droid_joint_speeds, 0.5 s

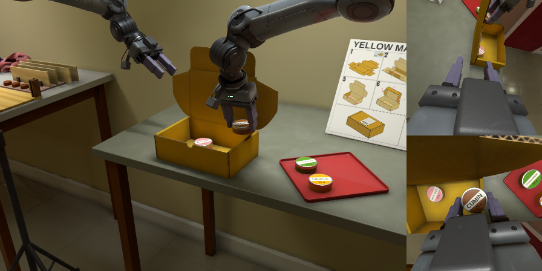R joints 49 36 -94 108 -59 -57 147, 370 -127 114, 33 -1 -94, -1 -100 1, 54. L joints 50 45 -70 73 -62 32 17, 468 169 203, -14 -81 -57, -99 11 9, 48. Torso joints 608. Base. Camera -557 -537 532, 79 45 -41, 48 -88 -5

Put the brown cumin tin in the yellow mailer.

[-0.05, -0.39, -0.24, -0.59, 0.52, 0.09, -0.32, 0.47, 0.00, 0.00, 0.00, 0.01, 0.00, 0.00, 0.00, 0.48, -0.002, 0.000, 0.000, 0.000]
